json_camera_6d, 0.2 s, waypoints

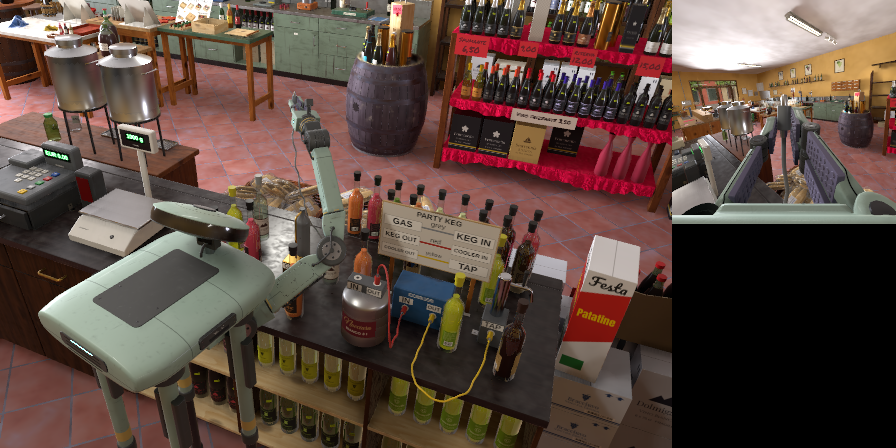R -144 -425 1871, -34 -63 70, 92 -9 37, 16. Base. Camera 1306, 3 -84 -54
{"arm": {"position": [-0.144, -0.425, 1.871], "rotation": [0.171, -0.771, -0.614, 0.924, -0.091, 0.371], "gripper": 0.016}, "base": [0.000, 0.000, 0.000]}

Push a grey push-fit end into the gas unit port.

{"arm": {"position": [-0.148, -0.429, 1.860], "rotation": [0.188, -0.765, -0.616, 0.916, -0.090, 0.391], "gripper": 0.000}, "base": [0.000, 0.000, 0.000]}
